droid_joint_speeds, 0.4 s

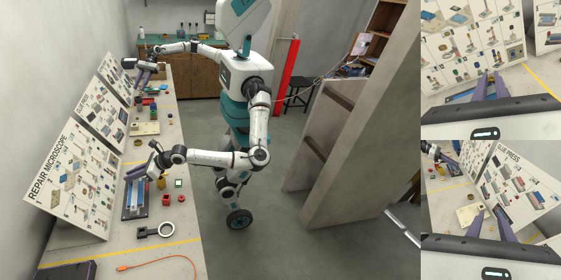R joints 96 58 -94 90 -62 46 -33, 609 -185 1045, 44 63 -64, 82 -57 0, 39. L joints 24 60 -24 92 -116 37 -2, 637 396 910, 81 -21 -55, -26 -97 -1, 19. Torso joints 358. Base. Camera 462 1074 1596, -19 -77 -60, -98 20 5

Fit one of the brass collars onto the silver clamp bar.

[0.00, 0.00, 0.00, 0.00, 0.00, 0.00, 0.00, 0.69, 0.00, 0.00, 0.00, 0.00, 0.00, 0.00, 0.00, 0.73, 0.000, 0.000, 0.000, 0.000]
